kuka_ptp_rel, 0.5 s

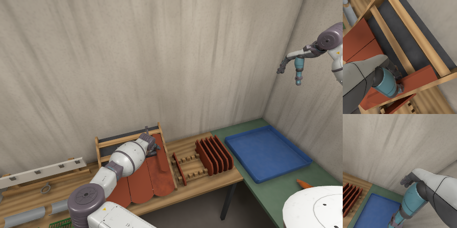R joints 122 52 -68 81 -101 98 -154, 720 -380 764, 0 0 -100, 100 0 0, 119, tips 21 -14 152, 30 130 154, 6 130 155. L joints 105 60 -109 93 81 -55 137, 786 372 253, 40 -63 -67, -11 -75 65, 7, tips 21 -47 153, 30 -72 154, 6 -76 154. Torso joints 554. Base. Camera -30 324 1182, 79 -7 -61, -13 -99 -5

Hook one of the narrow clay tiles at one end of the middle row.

R: PTP_REL {A1 -0.02, A2 -0.05, A3 -0.02, A4 -0.04, A5 -0.02, A6 -0.01, A7 0.00}
L: PTP_REL {A1 -4.44, A2 1.32, A3 1.48, A4 -2.01, A5 0.75, A6 9.89, A7 -7.74}
L: GRIP(0.0)
L: SET_thumb({thumb_x 1.3, thumb_y 0.0, thumb_z 0.0})
